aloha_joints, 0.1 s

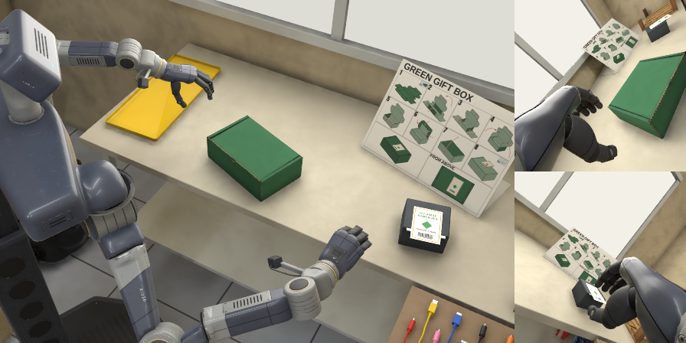R joints 92 53 -65 79 112 -48 -63, 533 -477 170, 65 20 -73, 70 21 68, 33, tips 15 23 124, 21 71 125, 4 71 125, -13 71 121, -28 74 109. L joints 68 85 -91 107 74 -34 14, 541 189 177, 29 -18 -94, -81 48 -34, 68, tips 15 -5 125, 21 -88 125, 4 -88 125, -12 -89 122, -28 -90 109. Torso joints 512. Base. Camera -157 -1022 1263, 43 56 -71, 80 -60 2
[1.193, 1.488, -1.580, 1.863, 1.294, -0.602, 0.237, 0.70, 0.015, -0.005, 0.125, 0.021, -0.088, 0.125, 0.004, -0.088, 0.125, -0.012, -0.089, 0.122, -0.028, -0.090, 0.109, 1.605, 0.932, -1.141, 1.385, 1.962, -0.841, -1.096, 0.34, 0.015, 0.023, 0.124, 0.021, 0.071, 0.125, 0.004, 0.071, 0.125, -0.013, 0.071, 0.121, -0.028, 0.074, 0.109, 0.512, 0.000, 0.000, 0.000]

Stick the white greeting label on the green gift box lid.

[1.175, 1.509, -1.578, 1.852, 1.308, -0.627, 0.241, 0.71, 0.015, -0.005, 0.125, 0.021, -0.088, 0.126, 0.004, -0.088, 0.125, -0.012, -0.089, 0.122, -0.028, -0.090, 0.109, 1.556, 0.937, -1.027, 1.192, 2.097, -0.956, -1.293, 0.34, 0.015, 0.023, 0.124, 0.021, 0.071, 0.125, 0.004, 0.071, 0.125, -0.013, 0.071, 0.122, -0.028, 0.074, 0.109, 0.512, 0.000, 0.000, 0.000]
